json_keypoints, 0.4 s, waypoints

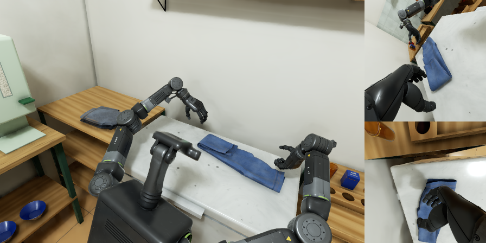R 722 -273 976, 58 73 -35, -18 -30 -94, 44, tips 15 18 124, 21 76 125, 4 76 125, -13 77 122, -27 79 110. L 683 183 992, 27 -8 -96, -3 99 -10, 70, tips 15 -4 125, 21 -89 125, 4 -89 125, -13 -90 122, -27 -91 108. Base. Camera -181 -325 1577, 70 49 -52, 60 -80 7
{"right": {"points": [651.8, -361.3, 1018.4, 727.6, -263.8, 1006.1, 716.1, -282.9, 946.7], "thumb": [14.8, 17.7, 124.4], "index": [21.1, 76.1, 125.2], "middle": [3.8, 76.2, 125.4], "ring": [-12.5, 76.7, 121.6], "little": [-27.1, 78.5, 109.6]}, "left": {"points": [650.5, 193.3, 1106.7, 681.5, 227.7, 987.3, 684.7, 138.5, 996.1], "thumb": [14.9, -4.4, 124.8], "index": [21.5, -89.0, 125.4], "middle": [3.5, -89.2, 125.4], "ring": [-12.7, -89.9, 122.0], "little": [-27.2, -91.2, 108.5]}, "base": [0.0, 0.0, 0.000]}

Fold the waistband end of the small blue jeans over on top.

{"right": {"points": [628.4, -351.9, 1010.6, 738.6, -299.0, 989.3, 704.8, -288.1, 936.4], "thumb": [14.9, 17.4, 124.4], "index": [21.1, 75.9, 125.1], "middle": [3.8, 76.3, 125.3], "ring": [-12.5, 76.7, 121.5], "little": [-27.0, 78.7, 109.6]}, "left": {"points": [650.1, 194.1, 1106.9, 681.1, 228.7, 987.5, 684.3, 139.2, 996.3], "thumb": [15.0, -4.3, 124.8], "index": [21.4, -89.2, 125.4], "middle": [3.6, -89.4, 125.4], "ring": [-12.6, -90.1, 122.0], "little": [-27.0, -91.0, 108.3]}, "base": [0.0, 0.0, 0.001]}
